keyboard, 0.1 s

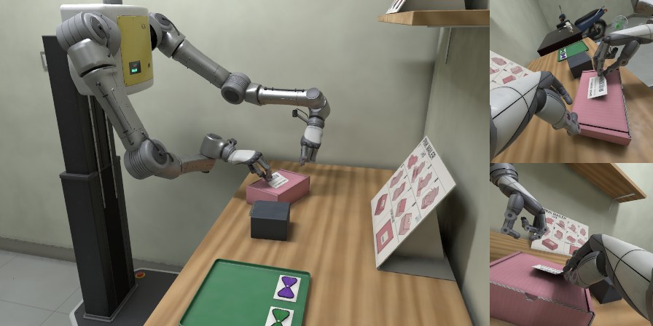R 74 530 1286, 61 79 -10, 60 -54 -60, 0, tips 18 44 134, 26 56 135, 7 57 135, -11 47 60. L 208 510 1362, -24 97 -3, 10 5 99, 10, tips 17 -32 122, 18 -69 123, 7 -47 80, -11 -44 71. Base. Camera 1430, 0 35 94, 100 1 0

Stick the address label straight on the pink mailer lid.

R> f1 L> a4 f1 s4 x1
